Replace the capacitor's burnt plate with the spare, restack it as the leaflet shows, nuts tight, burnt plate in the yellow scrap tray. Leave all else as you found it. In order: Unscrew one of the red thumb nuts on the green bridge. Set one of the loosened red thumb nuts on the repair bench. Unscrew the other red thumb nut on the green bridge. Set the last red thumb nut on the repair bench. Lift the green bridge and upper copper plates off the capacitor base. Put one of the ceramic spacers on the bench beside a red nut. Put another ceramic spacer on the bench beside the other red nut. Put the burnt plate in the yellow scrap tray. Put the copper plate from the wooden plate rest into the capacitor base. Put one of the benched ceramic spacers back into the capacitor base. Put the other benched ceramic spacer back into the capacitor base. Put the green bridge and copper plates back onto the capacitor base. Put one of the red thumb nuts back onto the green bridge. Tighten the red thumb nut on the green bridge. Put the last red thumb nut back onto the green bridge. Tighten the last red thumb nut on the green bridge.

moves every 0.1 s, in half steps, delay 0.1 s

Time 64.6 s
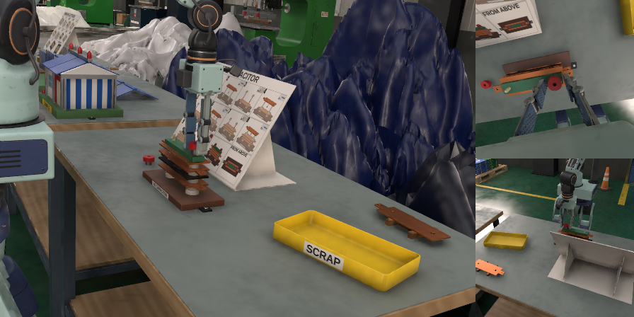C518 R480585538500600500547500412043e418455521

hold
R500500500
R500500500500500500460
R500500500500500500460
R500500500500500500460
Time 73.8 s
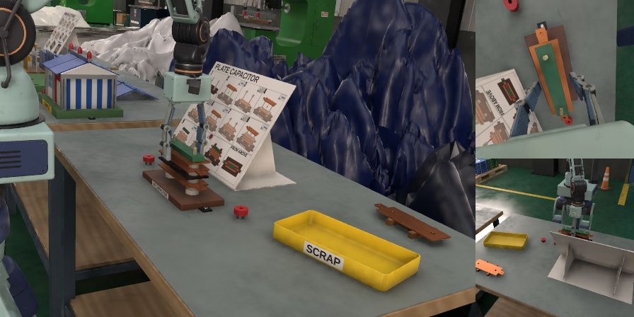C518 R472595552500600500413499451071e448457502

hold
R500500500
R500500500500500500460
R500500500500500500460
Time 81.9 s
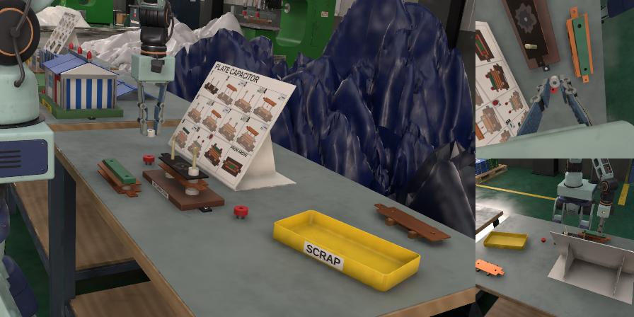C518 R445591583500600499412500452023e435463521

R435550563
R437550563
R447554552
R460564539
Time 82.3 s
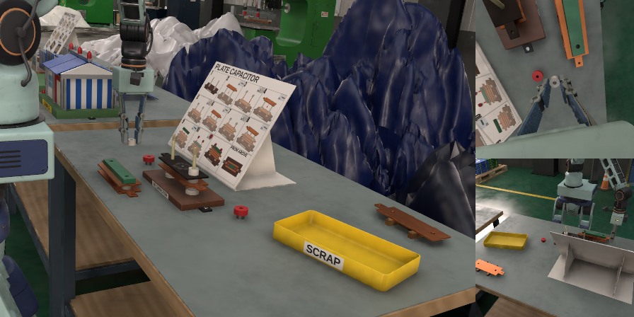C518 R431602597500600499412500452023e430474534

R479560522
R492546508
R498524500
R500510498
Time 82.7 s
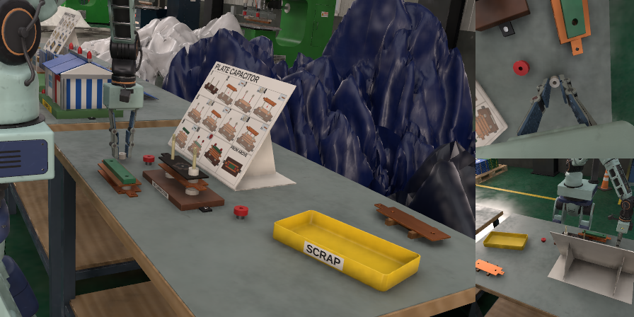C518 R427613601500600500412500452023e429480539

hold
hold
R500504500500500500525
hold
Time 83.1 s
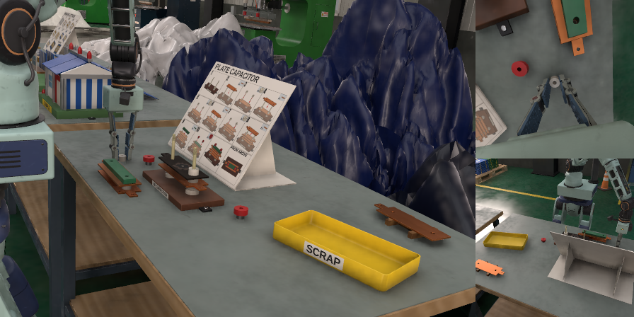C518 R427613601500600500412500452024e429481539

hold
hold
hold
hold
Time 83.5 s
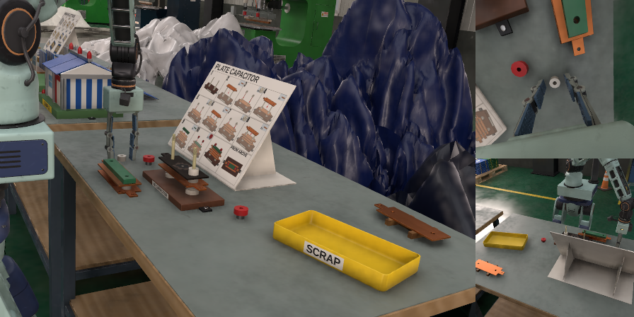C518 R427614601500600500412500452048e429481539

R500490498
R499472494
R495456479
R490452451
R490456424
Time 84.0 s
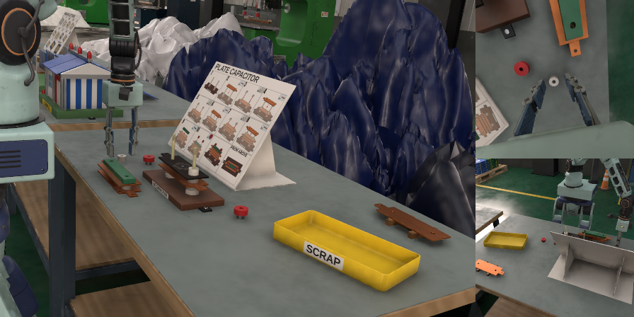C518 R426607597500600500412501452048e428472534

R492464407
R500468399
R513470400
R530470404
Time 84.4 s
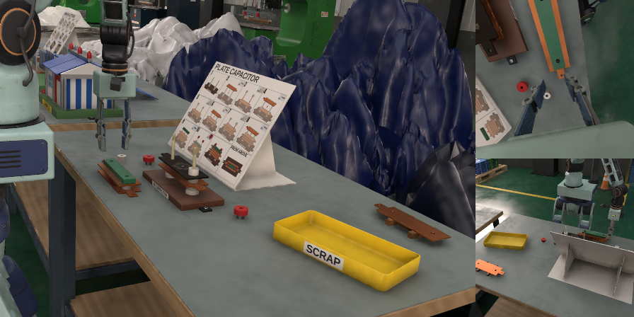C518 R426599577501600501412501452048e427458521

R546470409
R560472417
R571476429
R586478438
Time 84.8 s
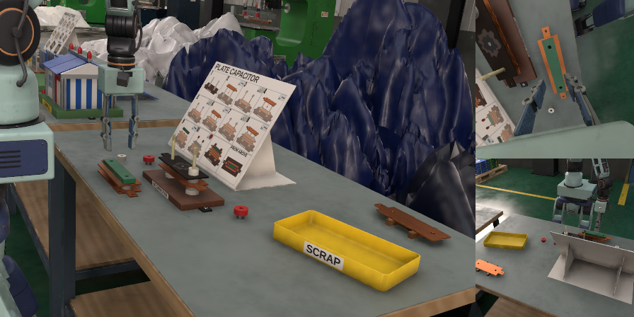C518 R437593558501600501412501452048e431450506

R590480447
R594480455
R595482458
R597484460
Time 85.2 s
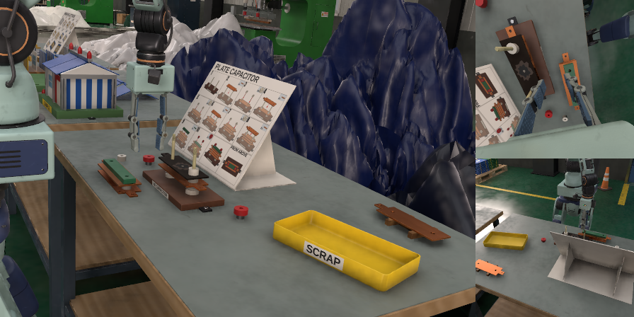C518 R456588548500600501412500452048e439449496

R597488458
R582508466
R567538471
R545556483
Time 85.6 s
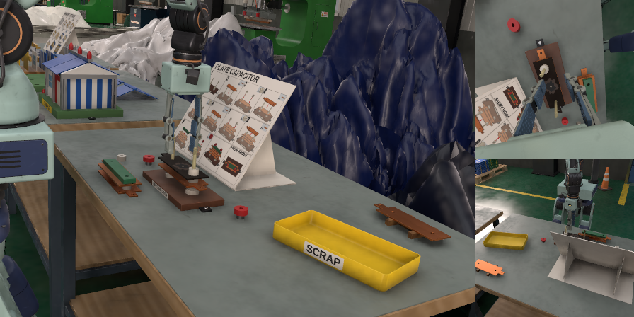C518 R475588540499600500412500452048e448452492

R521552493
R504534499
hold
hold
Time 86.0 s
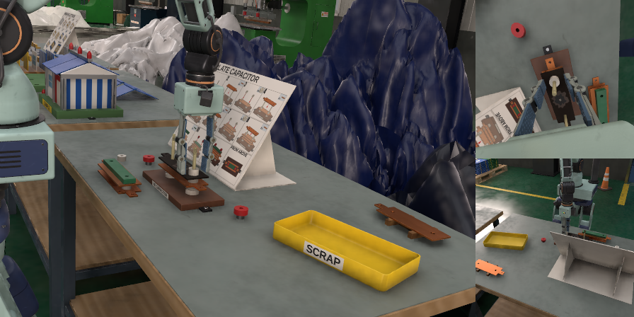C518 R479598538500600500412500452048e452457495

hold
R498500500
hold
R498500500
hold
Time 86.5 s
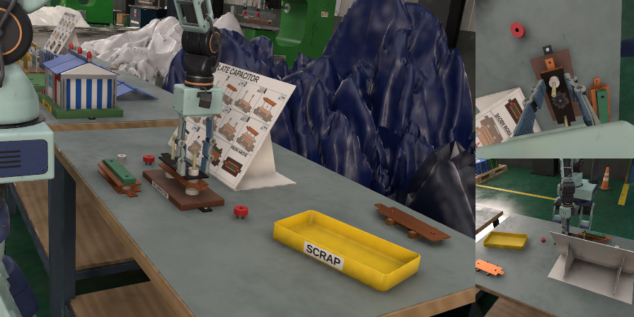C518 R479598538500600500412500452048e452456495

hold
R500500500500500500460
R500500500500500500460
R500500500500500500460
R500500500500500500460
R500500500500500500470
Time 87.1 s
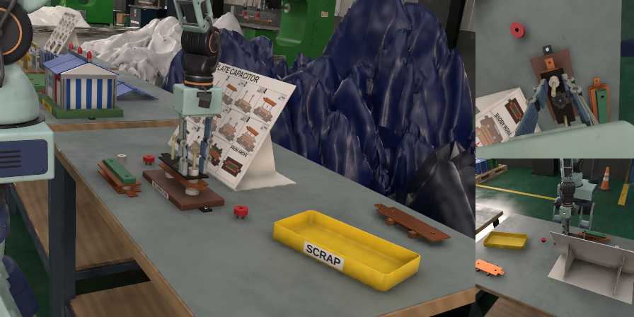C518 R479598538500600500412500452024e452456495

hold
hold
hold
R498498500
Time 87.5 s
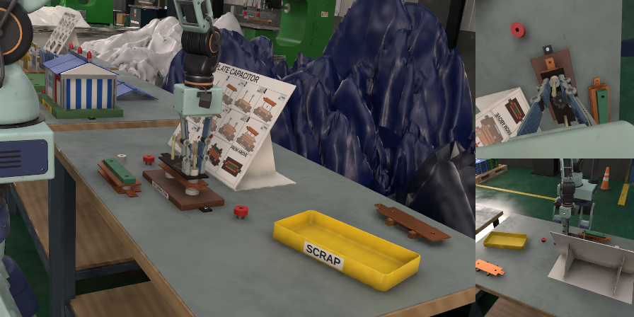C518 R479598539500600500412500452023e452456495

R498482499
R498464499
R498448499
R498440499
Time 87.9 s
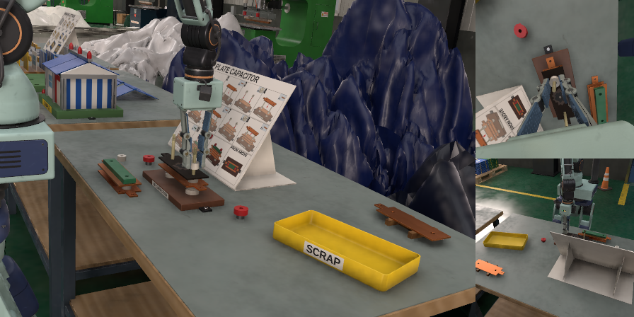C518 R479591539500600500412500452023e449453492

R498438499
R498442499
R502458491
R507478480
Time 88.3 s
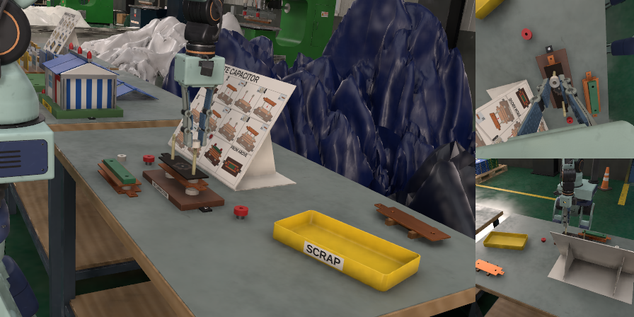C518 R479579538501600500412501452023e443448487

R512504466
R516528455
R522548439
R528558427
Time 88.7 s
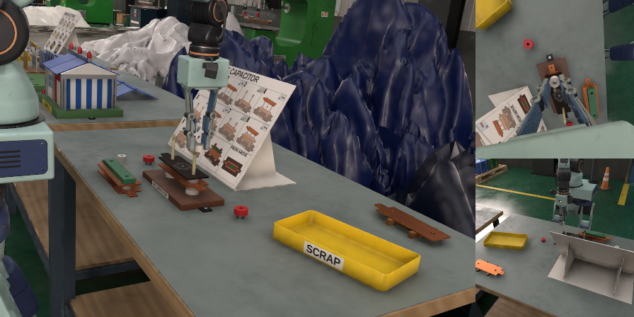C518 R483584528500600500412500452023e445448483

R529560423
R528562421
R528562421
R527562425
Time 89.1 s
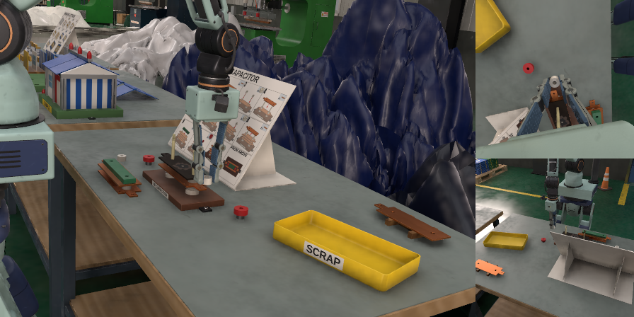C518 R489598512500600501412500452023e455454479

R521568441
R513570462498500499500
R508558482
R503536495
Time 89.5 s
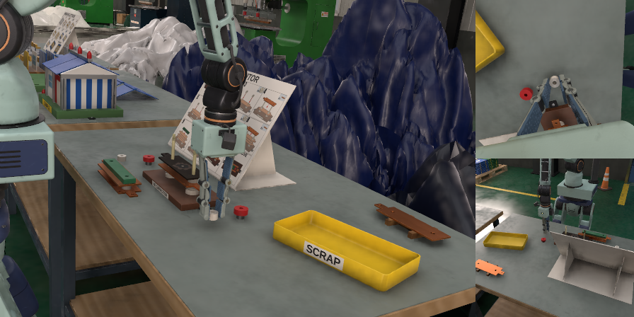C518 R492612502500600500412500452023e464462479

R500516500
hold
hold
R500504500500500500540
